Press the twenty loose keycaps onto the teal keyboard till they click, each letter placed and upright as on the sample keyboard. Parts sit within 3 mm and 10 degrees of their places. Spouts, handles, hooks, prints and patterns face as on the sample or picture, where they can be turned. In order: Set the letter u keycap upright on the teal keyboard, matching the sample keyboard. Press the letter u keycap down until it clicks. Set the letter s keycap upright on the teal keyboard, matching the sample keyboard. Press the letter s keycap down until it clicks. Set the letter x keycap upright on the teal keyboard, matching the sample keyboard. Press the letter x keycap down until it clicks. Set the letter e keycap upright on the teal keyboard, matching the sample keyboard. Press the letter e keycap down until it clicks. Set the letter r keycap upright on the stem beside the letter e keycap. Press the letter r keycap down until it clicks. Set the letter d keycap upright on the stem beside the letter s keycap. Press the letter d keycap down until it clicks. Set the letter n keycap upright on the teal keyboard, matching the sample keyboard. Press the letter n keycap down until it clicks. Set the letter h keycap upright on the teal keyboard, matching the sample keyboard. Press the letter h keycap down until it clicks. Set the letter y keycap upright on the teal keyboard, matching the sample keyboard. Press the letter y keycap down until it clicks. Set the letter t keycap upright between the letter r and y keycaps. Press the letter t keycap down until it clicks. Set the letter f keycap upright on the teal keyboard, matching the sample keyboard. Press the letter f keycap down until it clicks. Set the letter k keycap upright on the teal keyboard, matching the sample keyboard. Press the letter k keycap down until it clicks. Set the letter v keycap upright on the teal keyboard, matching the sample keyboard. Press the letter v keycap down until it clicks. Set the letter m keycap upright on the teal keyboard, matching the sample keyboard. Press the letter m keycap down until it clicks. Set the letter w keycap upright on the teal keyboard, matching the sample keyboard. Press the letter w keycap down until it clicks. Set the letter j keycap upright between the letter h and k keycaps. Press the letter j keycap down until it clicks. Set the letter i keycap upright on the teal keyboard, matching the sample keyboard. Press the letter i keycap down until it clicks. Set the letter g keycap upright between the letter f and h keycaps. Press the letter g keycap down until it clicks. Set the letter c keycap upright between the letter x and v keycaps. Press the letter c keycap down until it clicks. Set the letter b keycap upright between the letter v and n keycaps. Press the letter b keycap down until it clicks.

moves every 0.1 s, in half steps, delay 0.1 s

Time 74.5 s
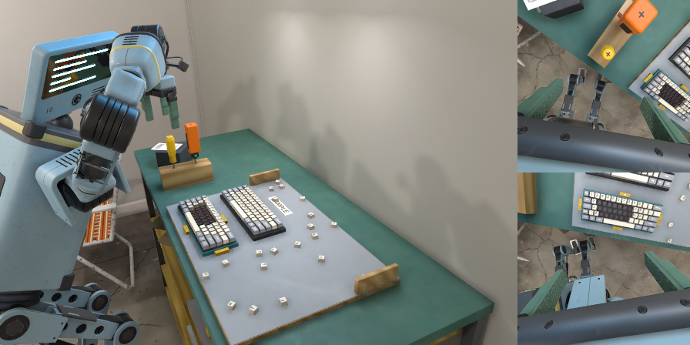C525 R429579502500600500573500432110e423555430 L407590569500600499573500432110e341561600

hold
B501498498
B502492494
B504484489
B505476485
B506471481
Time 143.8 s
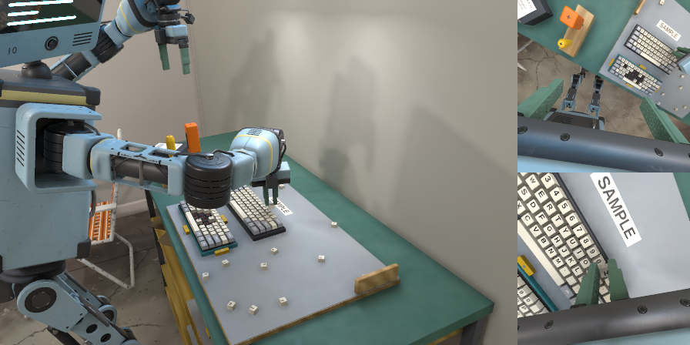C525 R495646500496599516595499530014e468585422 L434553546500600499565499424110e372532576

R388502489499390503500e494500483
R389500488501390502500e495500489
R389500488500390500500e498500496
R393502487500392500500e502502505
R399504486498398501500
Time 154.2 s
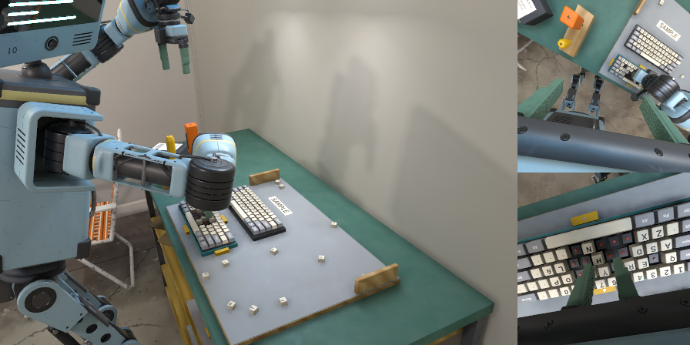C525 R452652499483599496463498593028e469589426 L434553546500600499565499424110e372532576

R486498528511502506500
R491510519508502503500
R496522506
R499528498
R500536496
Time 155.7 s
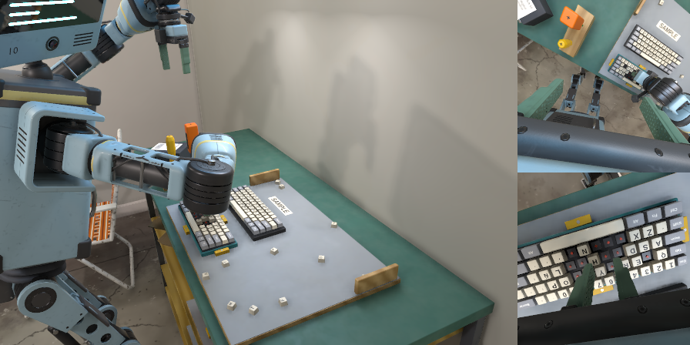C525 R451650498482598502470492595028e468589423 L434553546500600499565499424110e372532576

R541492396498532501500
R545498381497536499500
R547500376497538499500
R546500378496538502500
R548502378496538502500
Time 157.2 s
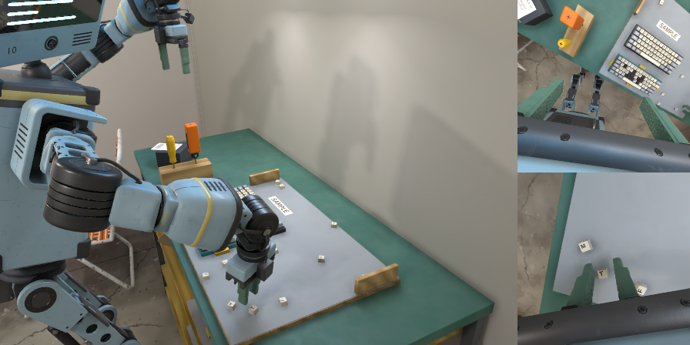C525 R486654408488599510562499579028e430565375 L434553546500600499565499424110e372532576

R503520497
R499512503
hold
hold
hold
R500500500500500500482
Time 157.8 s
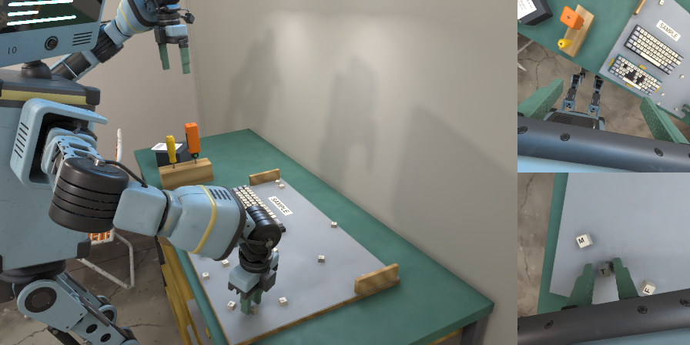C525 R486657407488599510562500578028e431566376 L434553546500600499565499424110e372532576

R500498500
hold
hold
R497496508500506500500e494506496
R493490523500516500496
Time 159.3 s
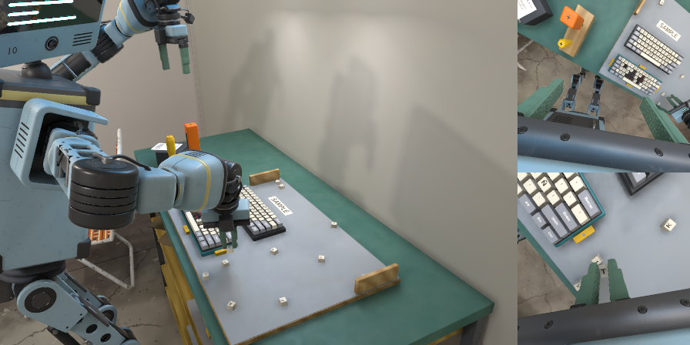C525 R471645454501599515600500493014e440569381 L434553546500600499565500424110e372532576

R467500598500562500500
R467500598502562499500
R466500601502566499500e571548584
R464500601500568500500e572548601
R464504601500566500500e567548615
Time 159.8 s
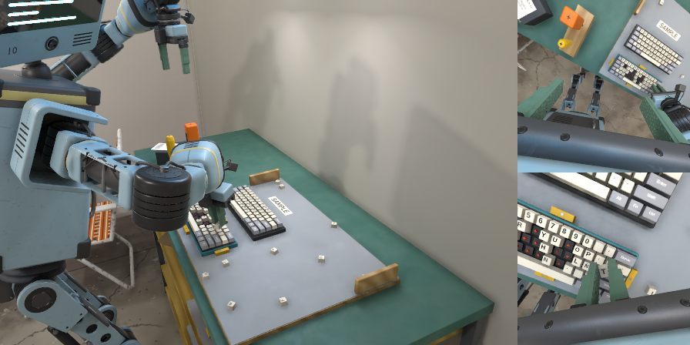C525 R463646479508599513582501443014e455579396 L434553546500600499565500424110e372532576

R465512597502564499500e553548619
R469516582502556499500
R476514559502540499500
R483512536500524500500
R494506516501510502500
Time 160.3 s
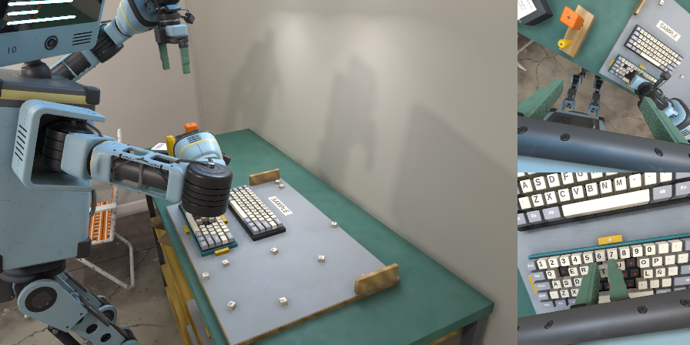C525 R455649502514599507542501409014e468591425 L434553546500600499565499424110e372532576

hold
hold
hold
hold
R500506500
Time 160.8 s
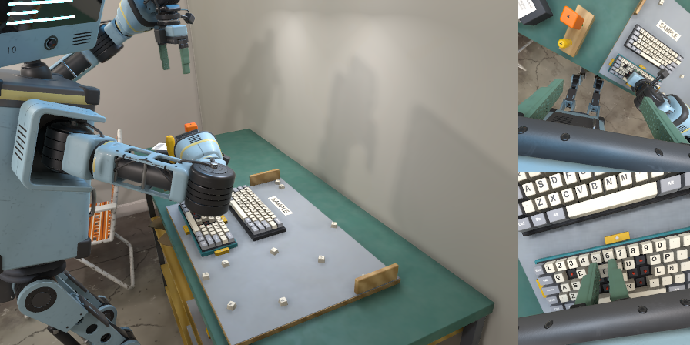C525 R454649504514599507538501408014e468592427 L434553546500600499565499424110e372532576

R499512498500502500500
R497516499
R500512500
R500506500
R500502500
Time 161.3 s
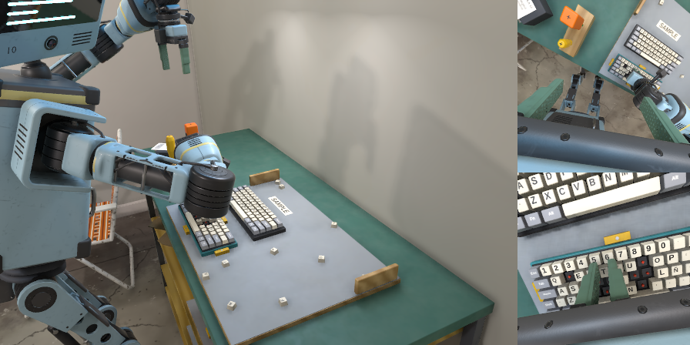C525 R454652504514599507538501407014e468593427 L434553546500600499565499424110e372532576

hold
hold
R500502500500500500514
R500500500
hold
hold
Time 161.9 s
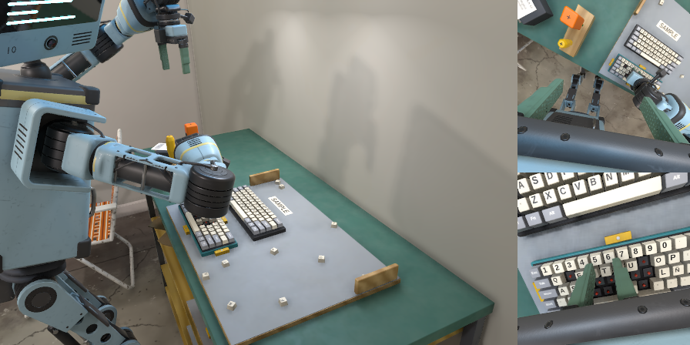C525 R454652504514599507538501407028e468594427 L434553546500600499565499424110e372532577

hold
hold
R498496505502500499500
R494492511504498500500
R490492522508498503500
R488498527511498506500
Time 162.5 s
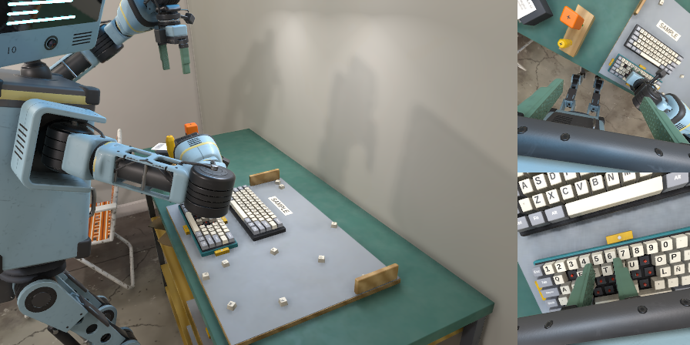C525 R453651505514599508538503408028e468593428 L434553546500600499565499424110e372532576

R493510519
R498522505
R499530498
R500538496
R500538496
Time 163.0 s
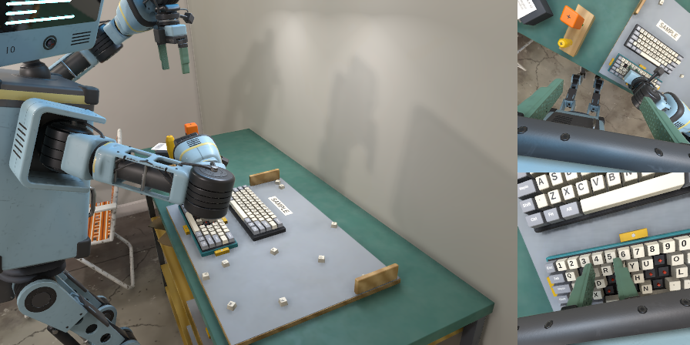C525 R452652509512598514539508408028e468595429 L434553546500600499565499424110e372532576

hold
R501538497502500504500
hold
hold
R500516500
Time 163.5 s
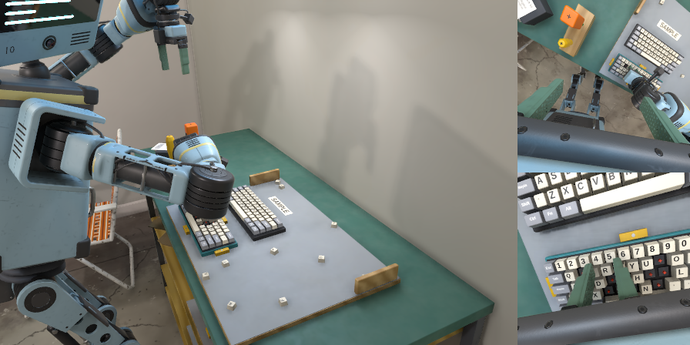C525 R452652509512598513539507408028e468595429 L434553546500600499565499424110e372532577

R502498499
R508490488
R517486470e495476460
R528484446500502500500e489466437
R542486427e478462416
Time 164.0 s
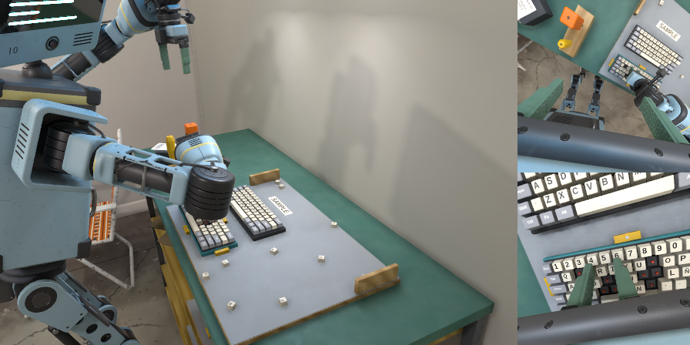C525 R454650506511598513539508408028e468593425 L434553546500600499565499424110e372532576

R555492407499502498500e463456398
R560500394497504499500
R561500392
R563500391497502499500
R562502393497504499500
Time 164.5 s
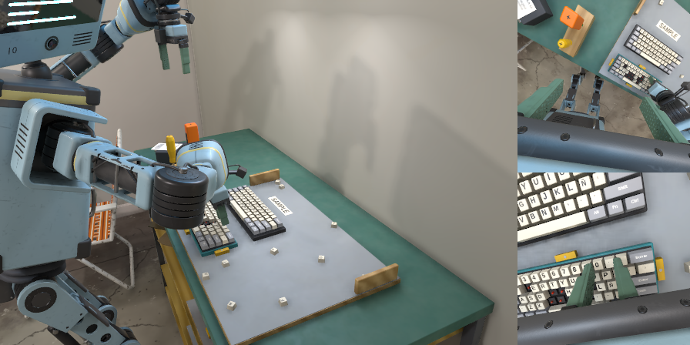C525 R468648480512599512536507407028e457581399 L434553546500600499565499424110e372532576

R562502393497504499500
R563500391497504499500
R561500392497502499500
R562500393497502499500e457476467
R561502392496504500500e464484474
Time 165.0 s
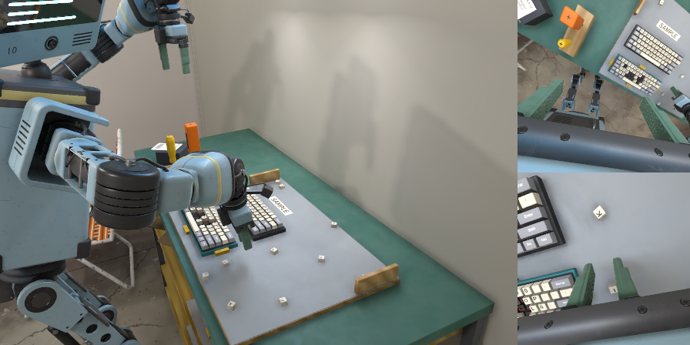C525 R485648450514599509534504406028e441569382 L434553546500600499565499424110e372532576

R563502391497504499500e469486479
R562504393497502499500
R558512404497502497500
R547520420
R534530439497502499500
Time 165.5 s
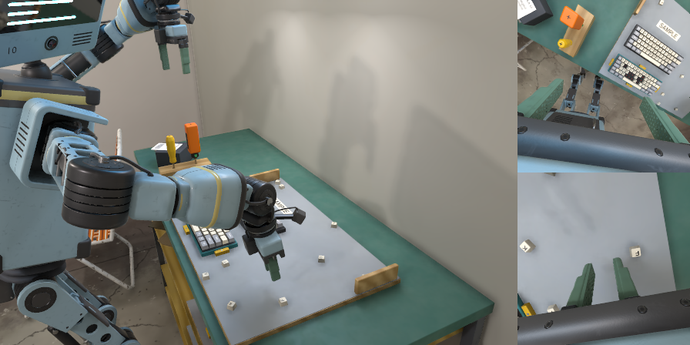C525 R502649419516599506531501405028e434566378 L434553546500600499565499424110e372532576

R522534462
R512530482
R503520497
R500510500
R498504501
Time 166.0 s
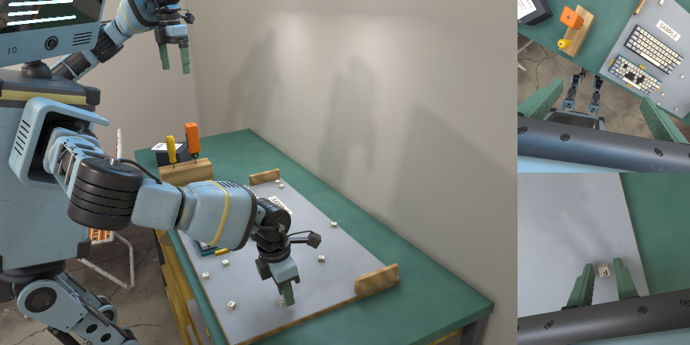C525 R506656411516598505530500405028e436567379 L434553546500600499565499424110e372532576

hold
hold
R500500500500500500482
hold
hold
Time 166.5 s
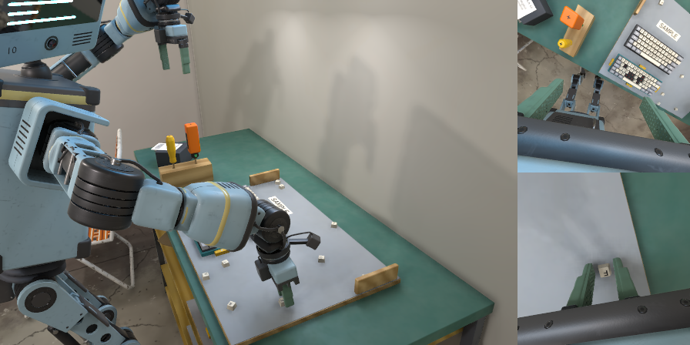C525 R506657411516598505530500405021e436567379 L434553546500600499565499424110e372532576

hold
R499498503500498500500
R493492514500488500496
R481484531500472500504
R465474553500450500500
R450464575500428500500
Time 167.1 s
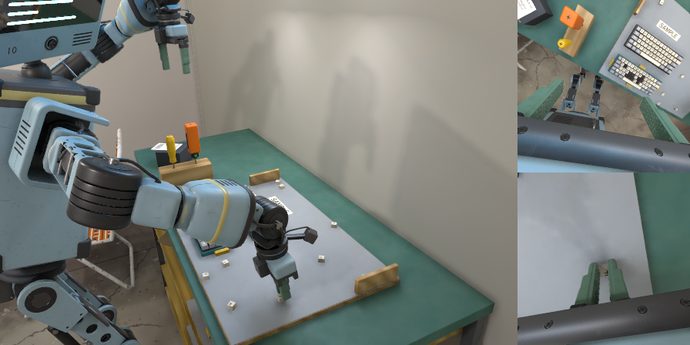C525 R503654416516599507545500410014e435566378 L434553546500600499565499424110e372532576

R440460595500412500500e494502496
R431464605500400500500e506510504
R428476607501396502500e518512510
R426486608501396502500e531518519
R426494608500394500500
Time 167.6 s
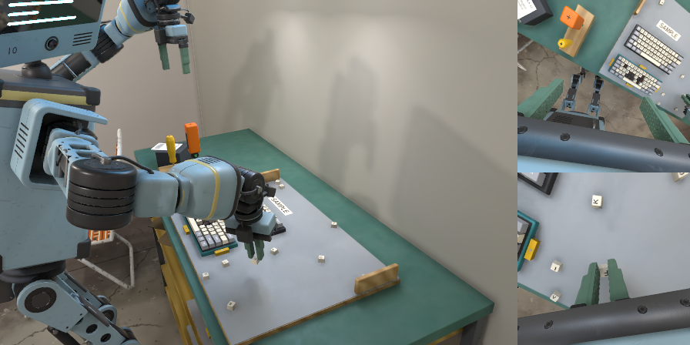C525 R488646440506599516595499468014e436567379 L434553546500600499565499424110e372532576

R426500603500396500500
R427500601501396502500
R426502599501396502500
R428500598500396500500
R430500597500396500500e568542592
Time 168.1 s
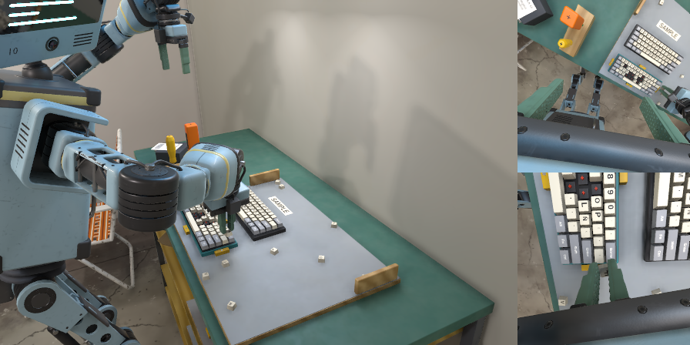C525 R468645469490599513578500562014e450576391 L434553546500600499565499424110e372532576

R432500598500396500500
R435502595500398500500
R440510586500406500500
R450512575502418499500
R465514553500442500500
